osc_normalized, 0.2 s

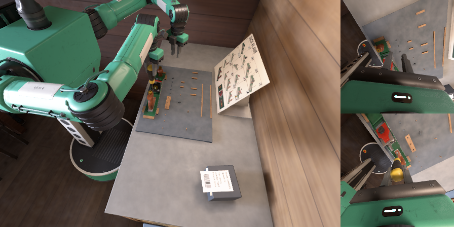R 442 116 226, 0 0 -100, 97 -22 0, 28. L 497 342 194, 0 0 -100, 94 -35 0, 27. Base. Camera 694 -435 716, -15 57 -81, 95 31 4

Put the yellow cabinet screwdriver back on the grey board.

[-0.001, -0.002, 0.014, 0.000, 0.000, 0.000, 1.00, 0.000, 0.000, 0.000, 0.000, 0.000, 0.000, 0.51, 0.000, 0.000, 0.000]
